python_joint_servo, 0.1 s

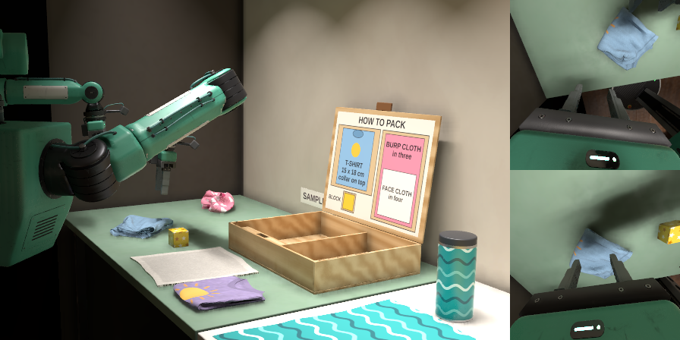R joints 122 34 -125 96 -60 71 100, 607 -184 126, -4 9 -99, -79 -62 -3, 57. L joints 113 20 -100 86 113 -84 -1, 607 20 210, 1 -9 -100, -91 -42 3, 49. Torso joints 506. Base. Camera -1210 -982 493, 95 26 -15, 27 -96 0
right.servo_j([2.123, 0.600, -2.183, 1.670, -1.040, 1.232, 1.741])
right.gripper.move(0.057)
left.servo_j([1.979, 0.343, -1.751, 1.505, 1.980, -1.470, -0.016])
left.gripper.move(0.049)
torso.move(0.506)
base.move(0.000, 0.000, 0.000)

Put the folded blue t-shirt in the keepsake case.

right.servo_j([2.121, 0.614, -2.190, 1.658, -1.013, 1.213, 1.838])
left.servo_j([1.942, 0.336, -1.736, 1.504, 1.954, -1.433, -0.094])
